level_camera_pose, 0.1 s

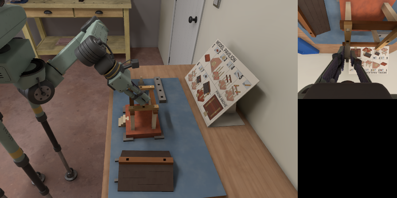R -7 444 533, 64 77 8, -13 0 99, 15. Base. Camera 670, 2 65 76, 100 -3 0
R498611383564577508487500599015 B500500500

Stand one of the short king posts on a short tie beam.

R498613384564577507488501599000
